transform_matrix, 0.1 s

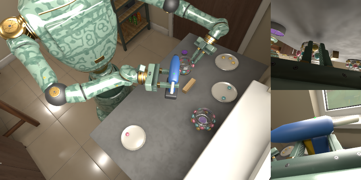R 569 176 1037, 73 69 0, 69 -73 0, 51. L 436 440 826, -3 -71 -70, 100 -4 -1, 18. Base. Camera 852 -113 1625, -50 19 -84, 57 81 -16
right matrix: -0.002 0.687 0.727 0.569 0.003 -0.727 0.687 0.176 1.000 0.003 -0.001 1.037; gripper: 0.051
left matrix: 0.019 0.999 -0.033 0.436 0.701 -0.037 -0.712 0.440 -0.713 -0.010 -0.701 0.826; gripper: 0.018
base: 0.000 0.000 0.000

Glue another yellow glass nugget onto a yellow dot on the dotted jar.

right matrix: -0.002 0.687 0.727 0.569 0.000 -0.727 0.687 0.176 1.000 0.001 0.001 1.038; gripper: 0.049
left matrix: 0.019 0.999 -0.031 0.435 0.704 -0.036 -0.710 0.430 -0.710 -0.008 -0.704 0.822; gripper: 0.015
